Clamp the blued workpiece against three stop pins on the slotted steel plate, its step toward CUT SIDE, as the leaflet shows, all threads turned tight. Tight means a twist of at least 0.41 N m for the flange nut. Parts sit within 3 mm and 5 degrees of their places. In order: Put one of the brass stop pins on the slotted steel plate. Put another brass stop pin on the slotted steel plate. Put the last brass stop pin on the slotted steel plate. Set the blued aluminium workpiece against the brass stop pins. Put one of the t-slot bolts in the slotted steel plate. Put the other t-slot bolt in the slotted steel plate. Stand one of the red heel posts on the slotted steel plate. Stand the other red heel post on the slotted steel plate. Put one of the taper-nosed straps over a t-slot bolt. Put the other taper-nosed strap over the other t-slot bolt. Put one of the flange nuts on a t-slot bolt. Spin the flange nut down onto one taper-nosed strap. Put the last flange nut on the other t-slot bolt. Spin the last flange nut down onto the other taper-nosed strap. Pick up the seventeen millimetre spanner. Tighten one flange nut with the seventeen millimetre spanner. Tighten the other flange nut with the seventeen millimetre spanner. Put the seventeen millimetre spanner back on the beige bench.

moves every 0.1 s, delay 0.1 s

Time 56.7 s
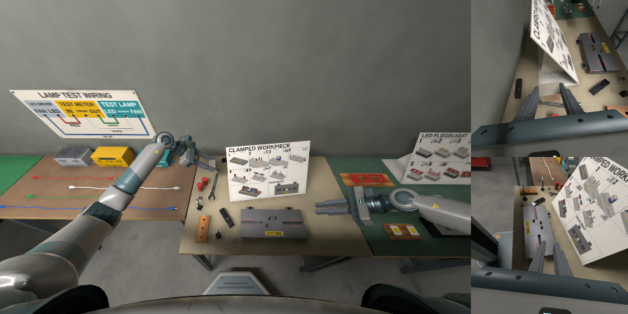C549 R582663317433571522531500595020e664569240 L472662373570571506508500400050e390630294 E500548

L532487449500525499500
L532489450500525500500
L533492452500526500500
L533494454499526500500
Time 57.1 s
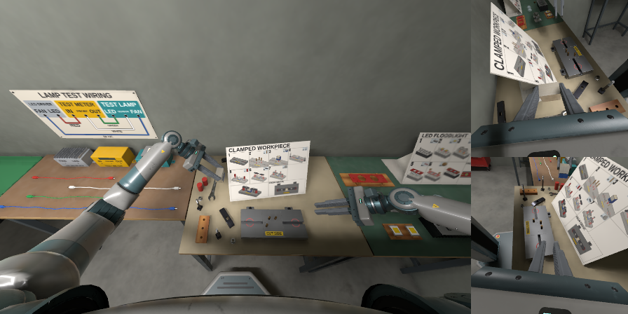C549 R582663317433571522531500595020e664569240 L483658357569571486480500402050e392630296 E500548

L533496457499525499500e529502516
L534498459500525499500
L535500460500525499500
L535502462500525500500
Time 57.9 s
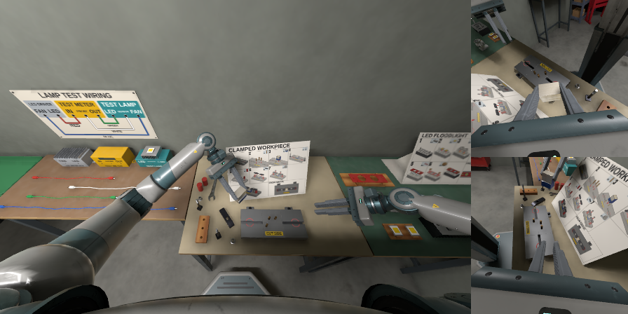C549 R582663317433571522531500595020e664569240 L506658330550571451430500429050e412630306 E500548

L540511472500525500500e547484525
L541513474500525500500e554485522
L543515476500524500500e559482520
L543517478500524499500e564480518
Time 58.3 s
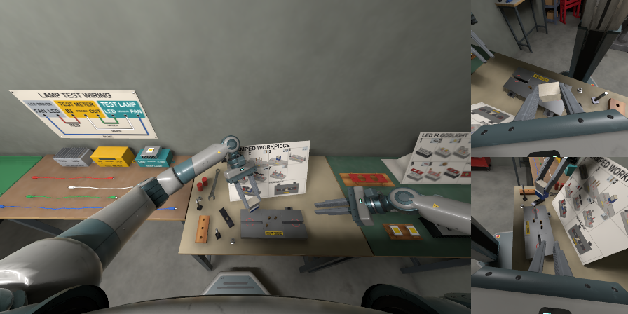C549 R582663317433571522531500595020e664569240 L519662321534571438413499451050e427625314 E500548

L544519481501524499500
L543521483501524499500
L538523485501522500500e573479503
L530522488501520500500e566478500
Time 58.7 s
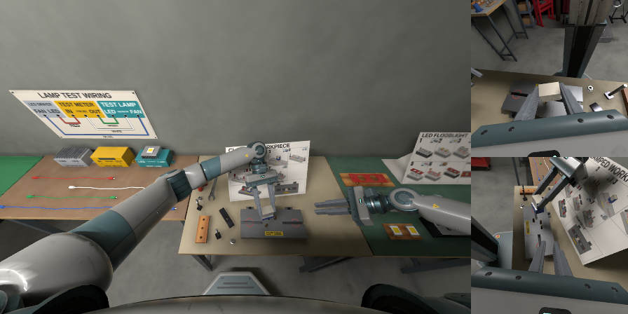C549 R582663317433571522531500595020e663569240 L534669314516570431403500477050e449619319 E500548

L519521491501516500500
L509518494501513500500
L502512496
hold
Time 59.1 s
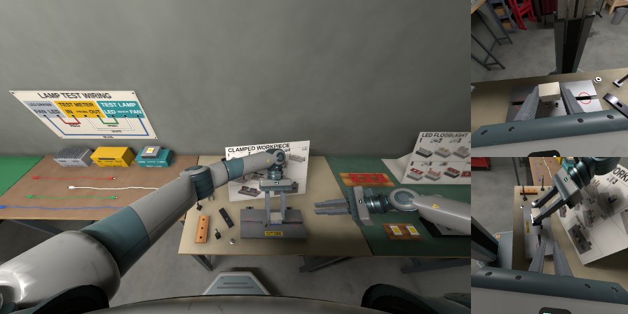C549 R581663317433571522531500595020e663569240 L542676311501570429400499498050e467614318 E500548

hold
hold
hold
L500503499
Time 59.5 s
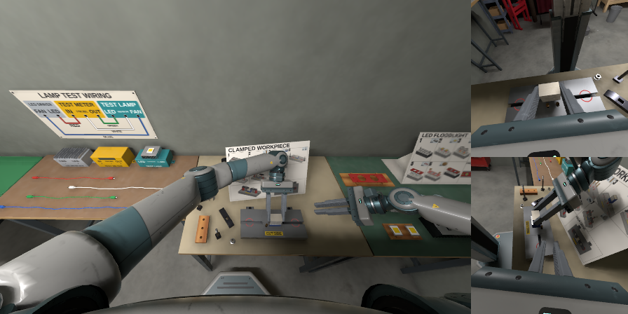C549 R582663317433571522531500595020e663569240 L542678311499571429400499501050e469614317 E500548

L500507499
L500510498500501500500
L499510499
L499510499
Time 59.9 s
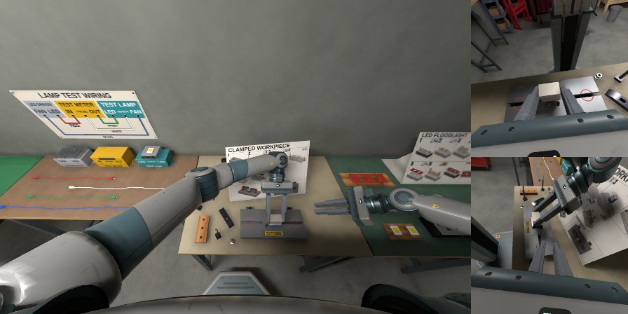C549 R582663317433571522531500595020e663569240 L542680311499571429400499501050e471614317 E500548

L499510499
L500509498
L499506498
L499503499
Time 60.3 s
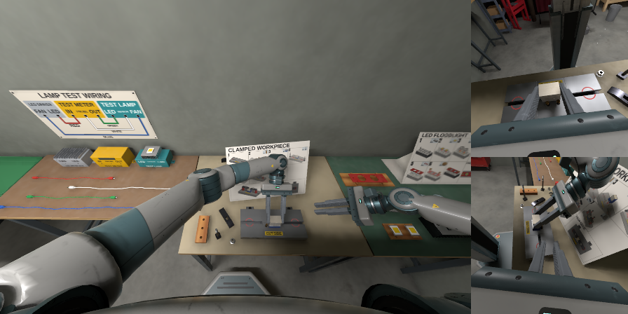C549 R582663317433571522531500595020e663569240 L542684311498571429400499502050e473615315 E500548

L498500500
L497499501
hold
L496499501
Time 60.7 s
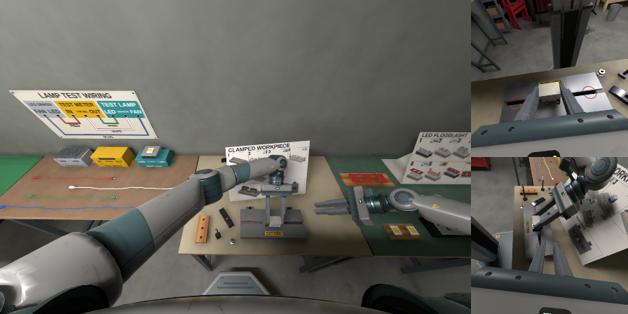C549 R582663317433571522531500595020e663569240 L542685311498571429400500502050e473615315 E500548

hold
hold
hold
L499500499
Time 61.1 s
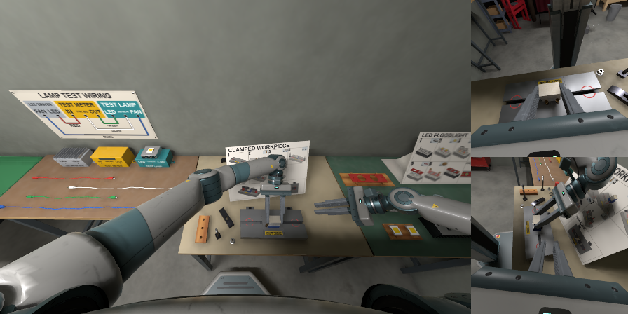C549 R582663317433571522531500595020e663569240 L542685312498571429400500502050e473615315 E500548

hold
hold
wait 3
Re499507498
hold
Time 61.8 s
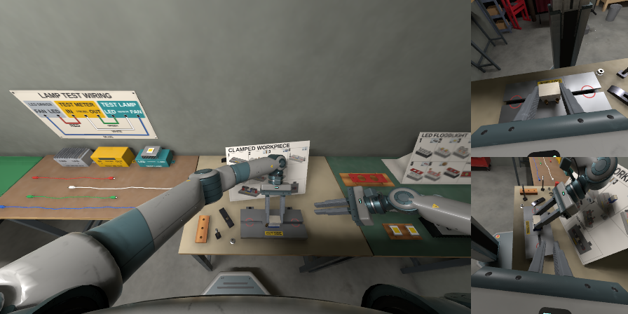C549 R582663317433571522531500595020e663569241 L542685312498571429400500502050e473614315 E500548

Re499510494
R499499499e499511493
Re498514493
Re498515491
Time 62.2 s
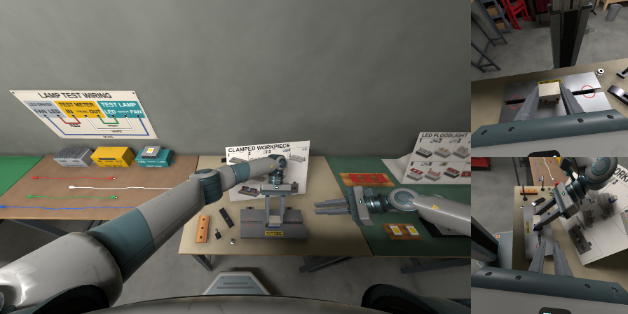C549 R582663317433571522531500595020e663571239 L542685312498571429400500502050e473614315 E500548

Re498516489
Re497519488
Re496523486
Re494528484
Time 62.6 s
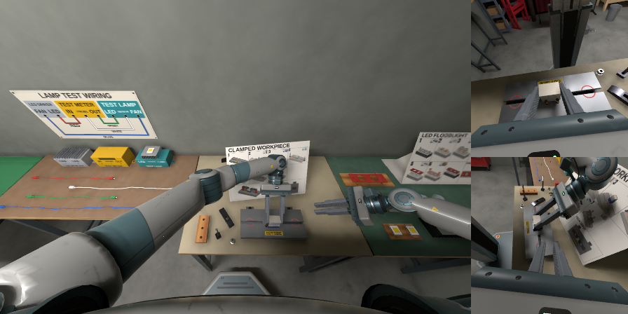C549 R582663317433570522531500595020e662576236 L542685312498571429400500502050e473614315 E500548

Re492534481
Re489539480
Re487542479
Re484545480
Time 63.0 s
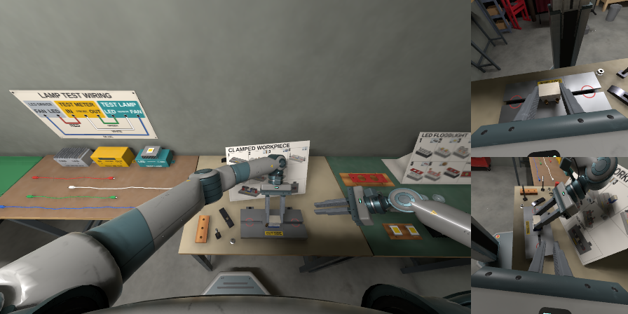C549 R582663317432570522531500595020e660585230 L542685312498571429400500502050e473614315 E500548

Re481547481
Re478549482
Re475549485
Re472550487
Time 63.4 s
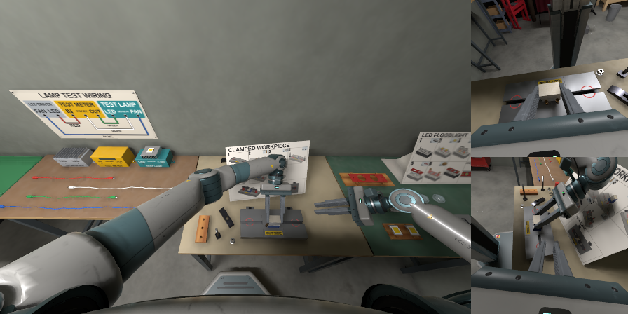C549 R582662317432570522531500595020e655600223 L542685312498571429400500502050e473614316 E500548

Re470549490
Re467549493
Re465548496
Re463547499
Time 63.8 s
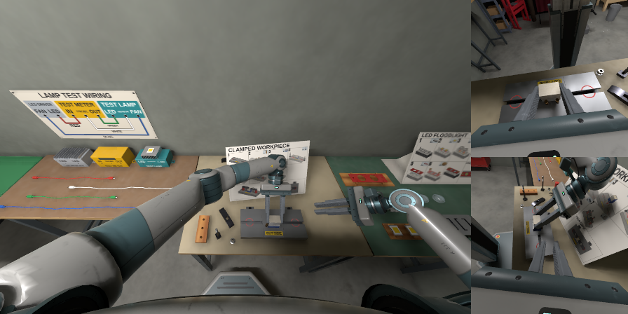C549 R582663318432570522531500595020e645616219 L542685312498571429400500502050e473614316 E500548

Re462545502
Re465538505
hold
hold
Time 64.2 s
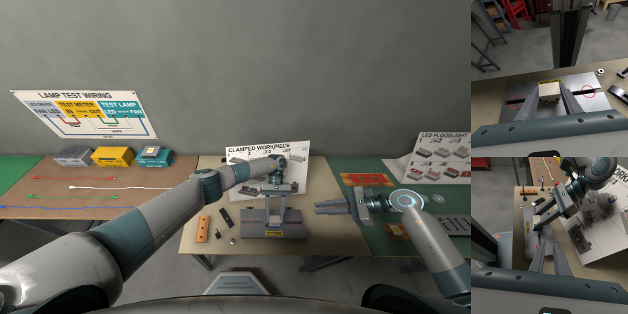C549 R582663318432570522531500595020e633631219 L542685312498571429400500502050e474614315 E500548

hold
hold
L499498499
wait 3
L499498499500500500515
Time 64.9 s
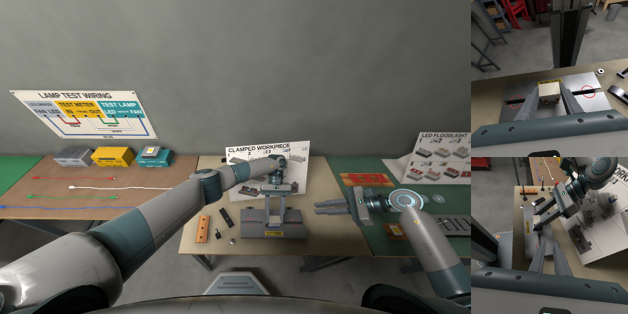C549 R582663317433571522531500595020e630633219 L542685312498571429400499502050e474614315 E500548

L499499499
L499500498
L499495502
L499486509
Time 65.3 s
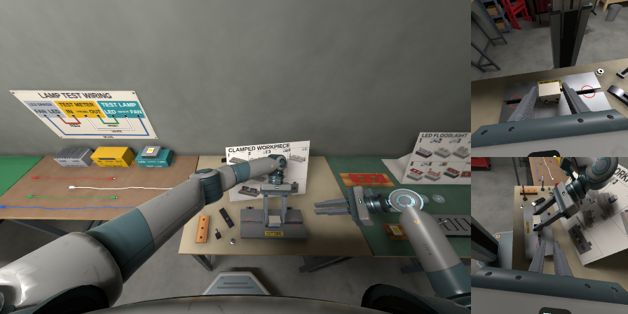C549 R582663317433571522531500595020e630633219 L542685312498571429400499502065e474614315 E500548

L498475517500498499500
L496469521500495499500
L489471521500489499500
L482476518500484500500
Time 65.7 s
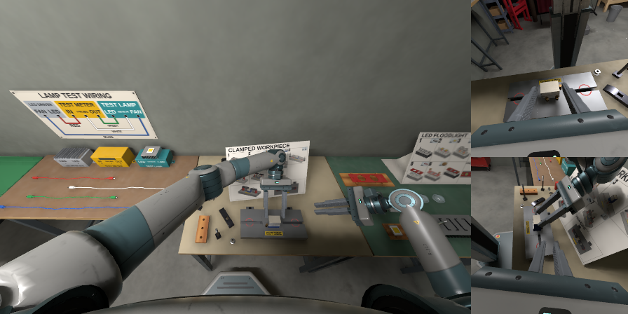C549 R582663317433570522531500595020e630633219 L542679316500571429400500500065e473611318 E500548

R493494500500499499500 L475481515500479500500
R485487501500496499500 L470485513500477500500
R477477503500493499500 L467488512500476500500
R470468504500491499500 L466489511500476500500
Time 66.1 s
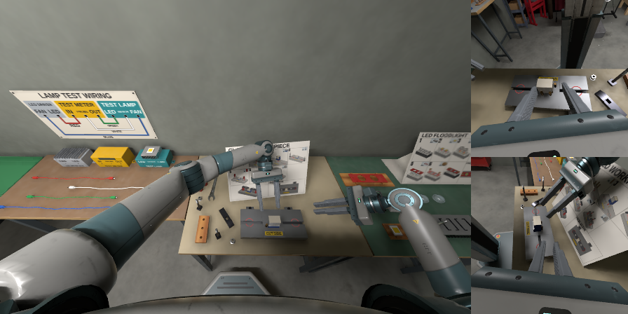C549 R580662318433571521530500595020e631633220 L535673322514571431402500479065e455613322 E500548

R463462505500490499500 L466491511500476500500
R456458506499489498500e504496553 L466491512500476500500
R450458506499488498500e499498561 L466492512500475500500
R445459505499488497500e493499566 L465493512500475500500
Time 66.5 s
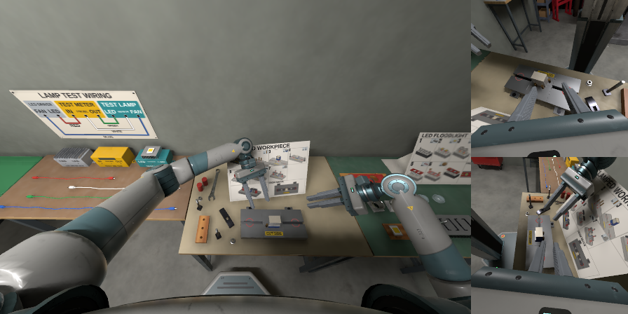C549 R569651320432572514519500598020e634631233 L525670327532572438412500453065e432617321 E500548

R442464504500488497500e486501568 L465493512500476500500
R439469503500487497513e478503570 L464493512500476500500
R437476503500486498500e473503570 L465493513500476500500
R435481502500485498500e474496570 L464494514500476500500
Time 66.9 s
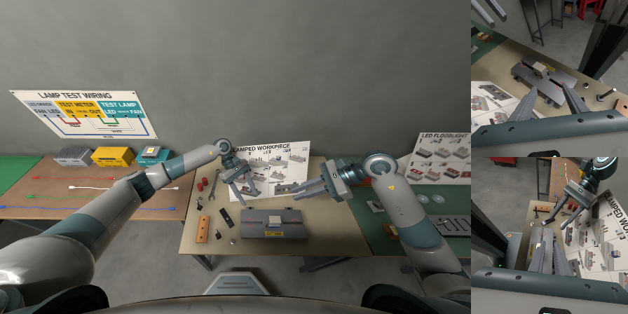C549 R551639321434575504506500600032e630632254 L514668331548572450428500431065e412619315 E500548

R434488501501484498500e468496566 L464494514500476500500
R433494499501483498500e467493563 L464494515500476500500
R433502498501482498500e461495558 L463494515500475500500
R433508496500481498500 L463494516501475500500
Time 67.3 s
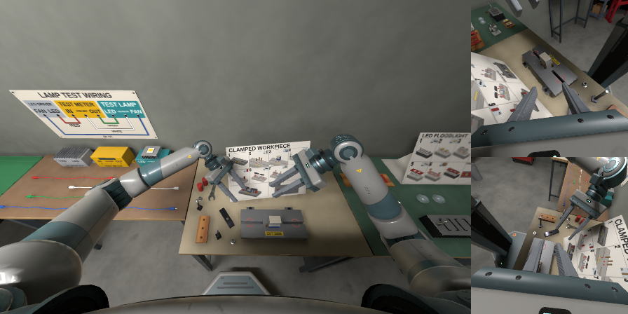C549 R530634322436576492488500599033e621631277 L503666336559573465450500413065e395620307 E500548

R436516495500479499500 L463495516500475500500
R439522494500478500500e452502539 L463495517500476499500
R444527492501477500500e458499533 L462495518500476499500
R451531491501477500500 L462495519500476499500
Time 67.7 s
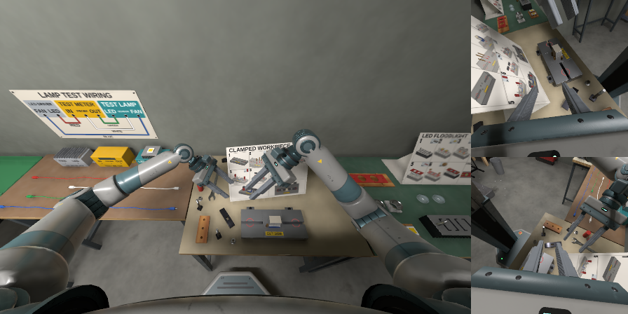C549 R509639321441578477465501594033e606631292 L491664342567573484477500403065e381619298 E500548

R458534490501477500500 L462496520500476499500
R463537490500477501500 L463496520500476498500
R469539489500477501500 L465497521500477498500
R473540488500477501500 L469498520501479498500
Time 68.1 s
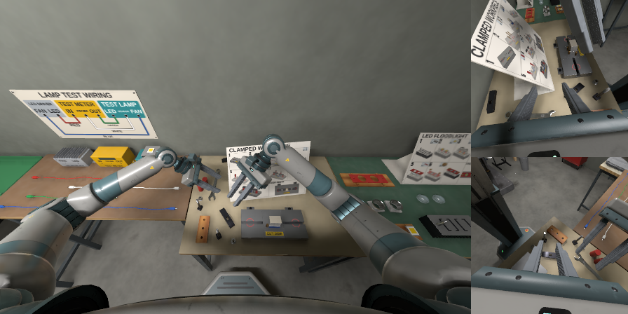C549 R494650319449578463441501581033e593632300 L478663349569572502504500400065e370617288 E500548

R478541487500477501500 L475498518501482499500
R482541487499477501500e471498512 L481499515501485499500
R486542486499477501500e473495513 L488499511500489499500
R489542486499478501500e473496512 L494499506500494500500
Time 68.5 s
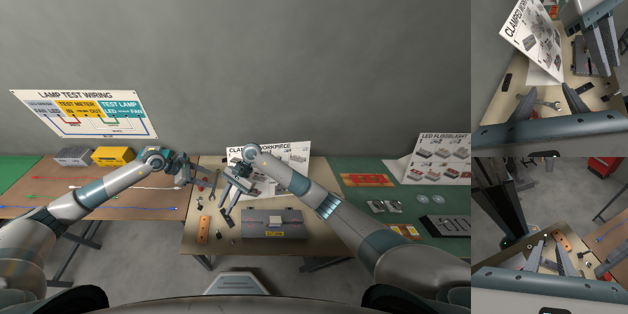C549 R485664315460576449422501562033e581633304 L469663355568571518526500403065e364615282 E500548

R492539486499479501500
R494535485499481501500
R495529485499483501500 L501499499
R496523485499486500500
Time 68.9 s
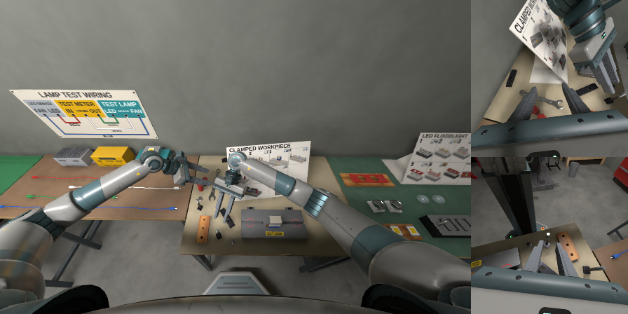C549 R482677311473575439409500541033e572632307 L467663357568571522531500405065e363615281 E500548

R496516488500490500500
hold
hold
hold
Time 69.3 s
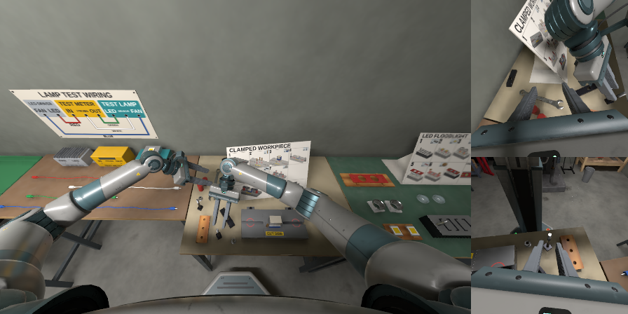C549 R480683307481574436404501529033e566633307 L467663357567571522531500405065e363615281 E500548

hold
hold
hold
R502499499 L502499499
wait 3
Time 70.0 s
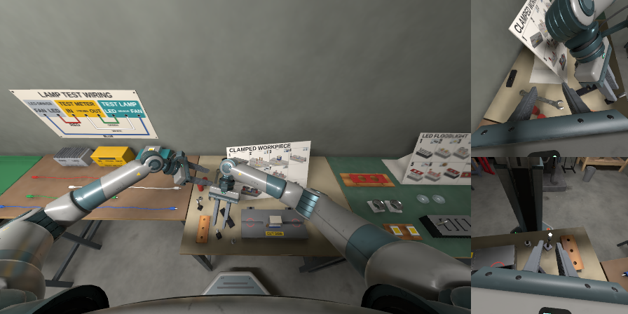C549 R480684307481574436404501529033e567633307 L468663357568571522531500405065e364615281 E500548

hold
R500507493500498501500
R499514488500496501500
R498519484500496501500
R498518485500497500500
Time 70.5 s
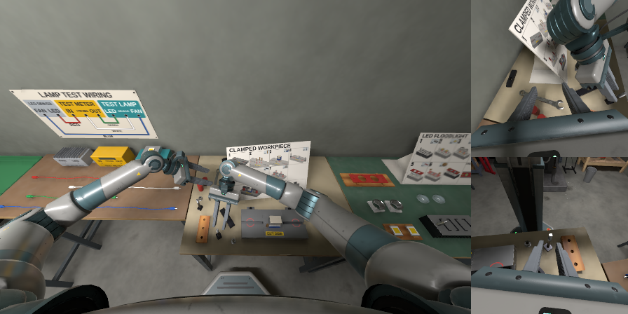C549 R480685306482574436404500527033e566634306 L468663357568571522531500405065e363615281 E500548

R499516487500498500500
R499513489
R499511491
R499509493
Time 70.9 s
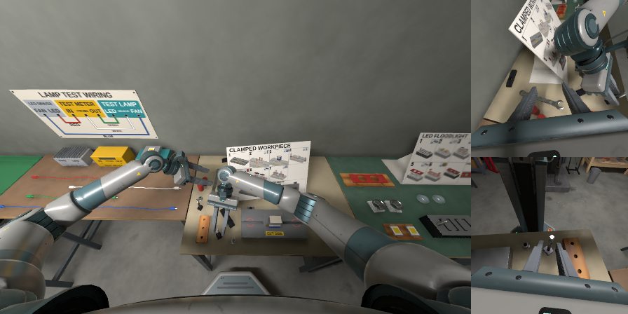C549 R479691301484574435403500524033e565636304 L468663357567571522531500405065e364615281 E500548

R500505495
hold
R501500498
R501500499500500500468
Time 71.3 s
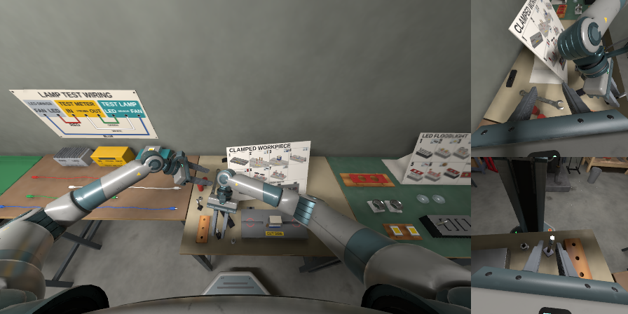C549 R479694300484574435403500524033e564637303 L468663357567571522531500405065e364615281 E500548

hold
R501499499
hold
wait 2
R503488499500503500500
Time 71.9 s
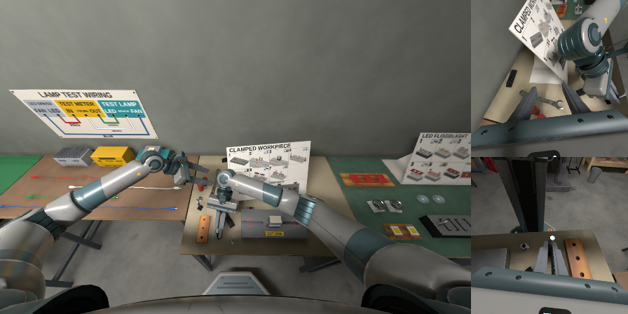C549 R479694300484574435403500524009e564637303 L468663357568571522531500405065e364615281 E500548

R508477499500506500500
R519467499500511501500e533500495
R531462498500514501500e548500489 L502499498
R542462497499518501500
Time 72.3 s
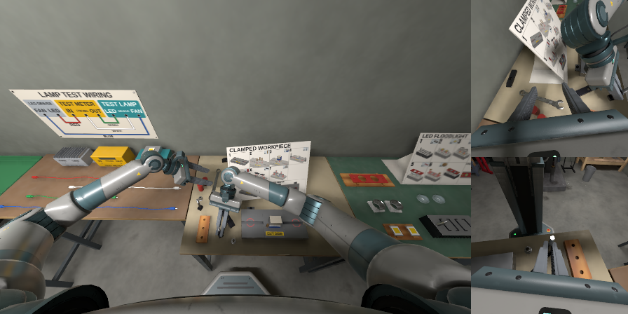C549 R482687300479575437405500531009e570637302 L468663357568570522531500405065e364615281 E500548

R550463497499521500500
R553469498499523500500
R554473499499524500500
R552478499499524500500
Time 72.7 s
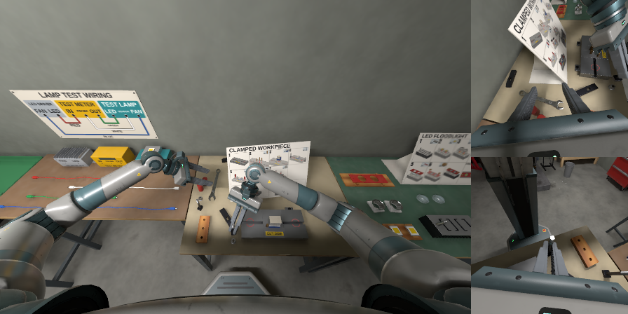C549 R497676299464575444415499553009e591636295 L468663357568571522530500405065e363616281 E500548

R551481500499524500500
R549485501499524500500
R547488502499524500500
R546490503500524501500
